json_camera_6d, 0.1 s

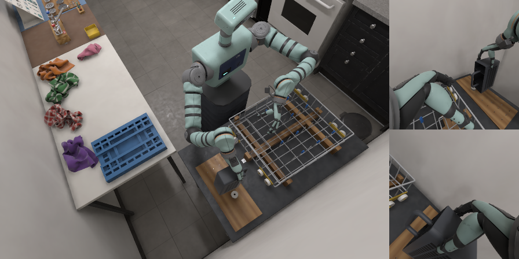R 183 191 983, 7 51 86, 44 76 -48, 70, tips 12 -1 105, 20 83 106, 5 80 107. L 336 -26 1052, -59 57 57, -36 -82 44, 81, tips 12 10 103, 20 -89 104, 5 -89 105. Base. Camera 2101, -10 -44 -89
{"right": {"position": [0.183, 0.191, 0.983], "rotation": [0.897, -0.407, 0.173, 0.437, 0.758, -0.483], "gripper": 0.070, "thumb": [0.012, -0.001, 0.105], "index": [0.020, 0.083, 0.106], "middle": [0.005, 0.080, 0.107]}, "left": {"position": [0.336, -0.026, 1.052], "rotation": [-0.723, -0.057, -0.689, -0.359, -0.821, 0.444], "gripper": 0.081, "thumb": [0.012, 0.010, 0.103], "index": [0.020, -0.089, 0.104], "middle": [0.005, -0.089, 0.105]}, "base": [0.000, 0.000, 0.000]}

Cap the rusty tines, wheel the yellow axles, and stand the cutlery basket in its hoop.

{"right": {"position": [0.172, 0.172, 0.985], "rotation": [0.883, -0.469, 0.025, 0.422, 0.769, -0.480], "gripper": 0.055, "thumb": [0.014, 0.031, 0.104], "index": [0.018, 0.072, 0.108], "middle": [0.005, 0.059, 0.103]}, "left": {"position": [0.320, -0.020, 1.043], "rotation": [-0.719, -0.047, -0.693, -0.371, -0.817, 0.441], "gripper": 0.081, "thumb": [0.012, 0.010, 0.103], "index": [0.020, -0.088, 0.105], "middle": [0.005, -0.089, 0.105]}, "base": [0.000, 0.000, 0.000]}
